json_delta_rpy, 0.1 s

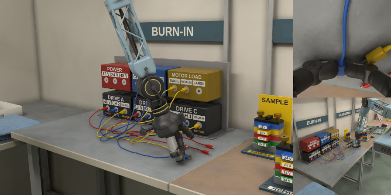R 752 -368 860, 34 -21 -92, 75 65 13, 8, tips 0 -18 157, 30 116 164, 0 14 159, -30 125 156. Camera -127 -1266 1330, 62 76 -20, 77 -63 -3

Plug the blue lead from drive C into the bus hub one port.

{"arm": {"position": {"x": 0.8, "y": 0.0, "z": 18.2}, "grip": 0.00}}
